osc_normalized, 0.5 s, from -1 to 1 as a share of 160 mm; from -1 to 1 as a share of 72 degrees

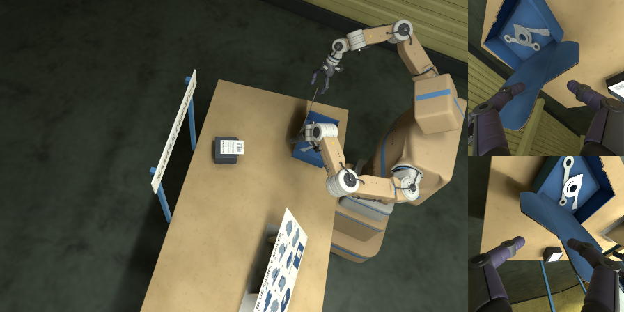R 506 -137 1046, 14 45 -88, -61 74 28, 64, tips 0 -41 141, 0 41 141. L 478 141 1048, 16 -45 -88, 57 77 -29, 64, tips 0 41 141, 0 -40 141. Base. Camera 478 1085 2525, 14 -43 -89, -91 -41 6

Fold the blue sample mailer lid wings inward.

[0.000, -0.003, 0.000, 0.000, 0.000, 0.000, -0.02, 0.000, 0.000, 0.000, 0.000, 0.000, 0.000, 0.082, 0.039, -0.002, 0.001, 0.001, 0.004, -0.02, 0.000, 0.000, 0.000, 0.000, 0.000, 0.000, 0.000, 0.000, 0.000]
